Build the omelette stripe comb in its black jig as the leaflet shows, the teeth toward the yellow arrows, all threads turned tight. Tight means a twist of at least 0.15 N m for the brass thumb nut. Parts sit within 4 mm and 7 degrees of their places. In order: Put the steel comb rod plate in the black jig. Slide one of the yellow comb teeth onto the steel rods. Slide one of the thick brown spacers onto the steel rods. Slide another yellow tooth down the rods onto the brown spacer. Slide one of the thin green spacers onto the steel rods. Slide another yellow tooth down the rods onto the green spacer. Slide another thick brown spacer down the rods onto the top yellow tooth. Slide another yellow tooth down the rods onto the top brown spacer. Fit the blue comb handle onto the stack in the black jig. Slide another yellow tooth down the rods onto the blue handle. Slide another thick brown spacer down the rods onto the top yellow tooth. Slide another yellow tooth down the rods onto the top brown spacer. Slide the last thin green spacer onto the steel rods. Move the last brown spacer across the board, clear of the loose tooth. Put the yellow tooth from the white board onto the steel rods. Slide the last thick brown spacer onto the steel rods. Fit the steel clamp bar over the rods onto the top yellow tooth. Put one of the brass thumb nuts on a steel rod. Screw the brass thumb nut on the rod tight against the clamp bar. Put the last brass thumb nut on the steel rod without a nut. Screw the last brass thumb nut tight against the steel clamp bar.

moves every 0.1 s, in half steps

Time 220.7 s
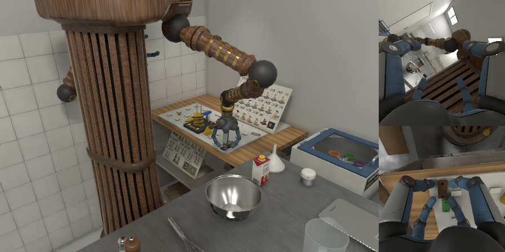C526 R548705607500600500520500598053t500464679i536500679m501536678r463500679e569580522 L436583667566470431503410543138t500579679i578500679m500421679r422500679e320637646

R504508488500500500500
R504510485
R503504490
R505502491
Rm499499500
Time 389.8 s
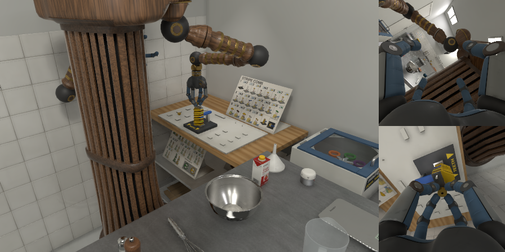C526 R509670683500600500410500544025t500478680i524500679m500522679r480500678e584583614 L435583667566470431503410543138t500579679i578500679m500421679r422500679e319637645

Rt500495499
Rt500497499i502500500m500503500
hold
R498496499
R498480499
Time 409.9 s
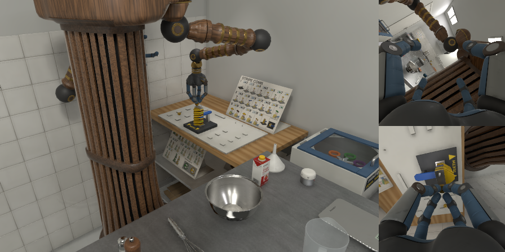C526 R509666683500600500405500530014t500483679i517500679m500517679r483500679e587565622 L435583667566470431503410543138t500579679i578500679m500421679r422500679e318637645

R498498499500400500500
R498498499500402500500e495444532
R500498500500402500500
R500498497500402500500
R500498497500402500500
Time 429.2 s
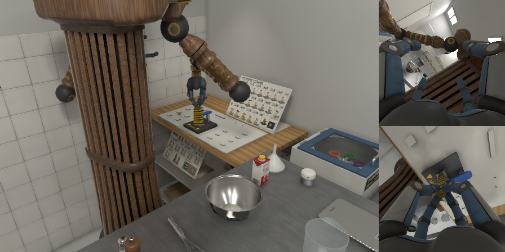C526 R509671683500600500581500441016t500481678i517497677m506517677r480504678e561623596 L434583667566470431503410543138t500579679i578500679m500421679r422500679e319637645

Ri479510486m488479486r525487484
Ri479510487m487479487
R498500499500494500500t500510495i488504493m496488493r515496492
R498500499500478500500t500501500i499500500m500499500r502501500
R500500497500466500500t500499500i501499500m501501500r500502500e525474510
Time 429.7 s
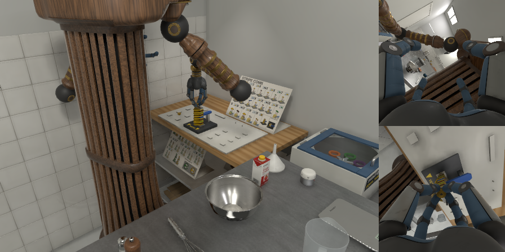C526 R509671683500600500587500451018t500480678i518498677m505518677r478502679e562622596 L434583667566470431503410543138t500579679i578500679m500421679r422500679e319637645

R500500497500462500500t500498500i502499500m500501500r499501500
R500502497500468500500t500498499i502499499m500501499r499501499
R500500497500484500500t500498499i502499499m500502499r499501498
R500492497i502499500r499501499
R500478497r499501499
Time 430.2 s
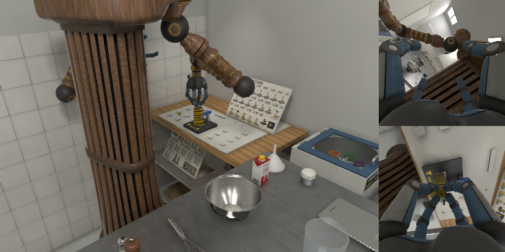C526 R509670683500600500595500467024t500477678i520497677m505521676r476503678e566617598 L435583667566470431503410543138t500579679i578500679m500421679r422500679e319637645

R500468497t500497500i505501501m499504501r497500500
R498470499t500496501i506502502m497505502r497498501e507490511
R498480499m496505502r497497501
R498488499t500498501i503502501m497504502
Ri502501501m498503501
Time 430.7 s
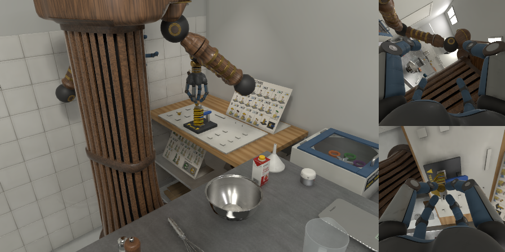C526 R509665683500600500595500467033t500473678i526499678m502526678r473501678e567615600 L435583667566470431503410543138t500579679i578500679m500421679r422500679e319637645

R500496497
R500498497m499501500
hold
hold
R496486502500494500500e519472518
R492476507500484500500e535448533
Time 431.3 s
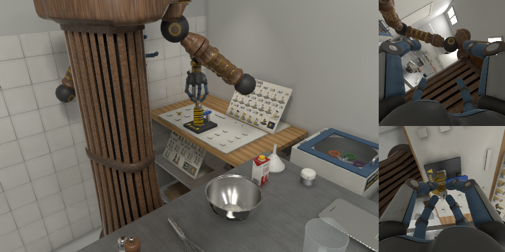C526 R509663683500600500595500469035t500473679i527500679m500528679r473501678e569613601 L435583667566470431503410543138t500579679i578500679m500421679r422500679e319637645

R489480514500470500500e531450542
R484492523500458500500e518464545
R479502530500446500500e510468549
R477508533500438500500e506466553
R474512533500438503500e504466554
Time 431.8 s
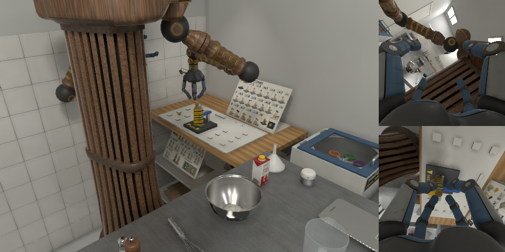C526 R505662689501600500600499506035t500473679i527500679m500528679r473501678e574602615 L435583667566469431503410543138t500579679i578500679m500421679r422500679e319637645

R473514535500438503500
R476520534502438501500
R477524533502438501500
R477526533502436501500e493472551
R476526534502436501500e489476550
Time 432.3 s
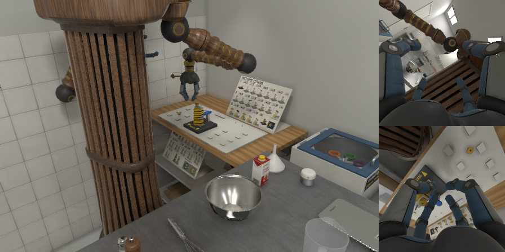C526 R497668701500600499574500567035t500473679i527500679m500528679r473501678e573594630 L434583667566470431503410543138t500579679i578500679m500421679r422500679e319637645

R476526534502438501500e481494541
R474528533502438501500
R475528531502438501500
R477526533502438501500
R477526535503438500500
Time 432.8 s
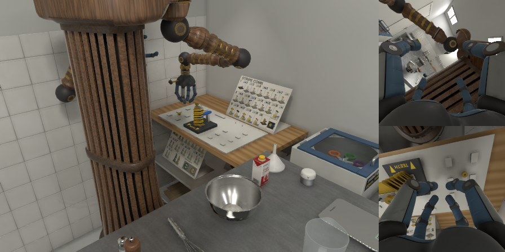C526 R490676711500600499522501597035t500473679i527500679m500528679r473501678e567591642 L434583667566469431503410543138t500579679i578500679m500421679r422500679e318637645

R477526535503436500500e478476551
R477526533500436500500
R477526533500438500500
R474526533502438501500
R475526531502438501500e469486542
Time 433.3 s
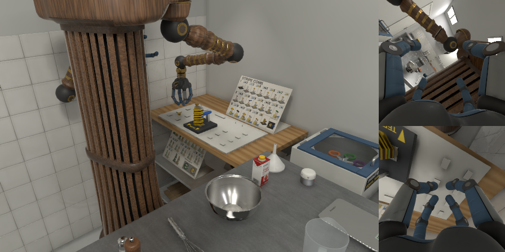C526 R484684721500600499462501593035t500473679i527500679m500528679r473501678e559586655 L434583668565469431503410543138t500579679i578500679m500421679r422500679e318637645

R477528533502438501500e467484542
R478530534502438501500e465492538
R481538528502444501500e464502533
R484544523503454500500
R490538513503472500500
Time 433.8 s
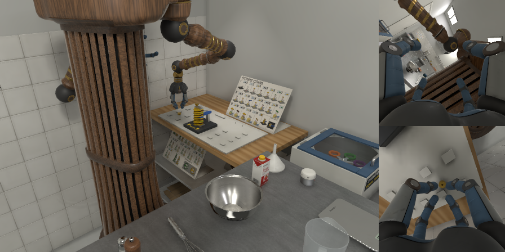C526 R478695730500600500419500559035t500473679i527500679m500528679r473501678e549585666 L434583668565469431503410543138t500579679i578500679m500421679r422500679e318637645

R495530503502488501500
R498518499
R500508497
hold
hold
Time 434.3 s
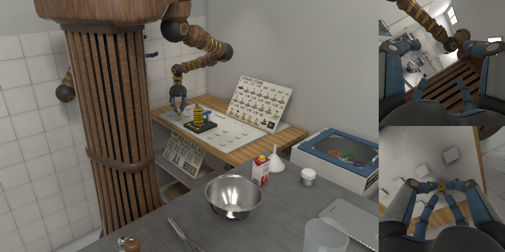C526 R477699731500600500416500555035t500473679i527500679m500528679r473501678e547588666 L434583667565470431503410543138t500579679i578500679m500421679r422500679e318637645

hold
R504514495
R507528495
R504530495
R502524497501500498500t500503500i497500500m500498500r502499500
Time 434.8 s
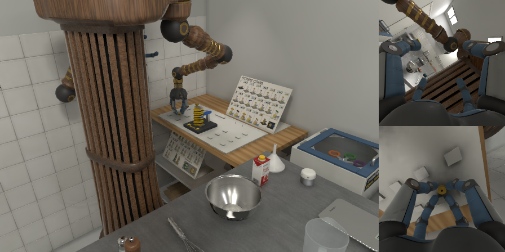C526 R478704731500600500416500555035t500473679i527500679m500528679r473501678e546591665 L434583667566470431503410543138t500579679i578500679m500421679r422500679e318637645

R501516498t500505500i495500500m500495500r504499500e491504505
R500508497i494500499
Rt500505500i494500499m500495500r504500500
Rt500505500i495500500m500495500r504500500
Rt500499500i500500501m500495500r504500500
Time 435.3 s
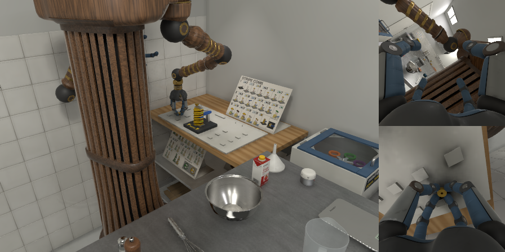C526 R478707731500600500416500555022t500479679i521500679m500521679r478500679e545591666 L434583667566469431503410543138t500579679i578500679m500421679r422500679e318637645

Rt500498500i501500500m500495500r504500500
R501500498m500500499r505500500
Rt500501500i497500499m500498499r501500500
Rt500507497i489500495m500491495r507500496
Rt500512494i482500491m500483491r514501491
R501498496t500510495i484500492m500485492
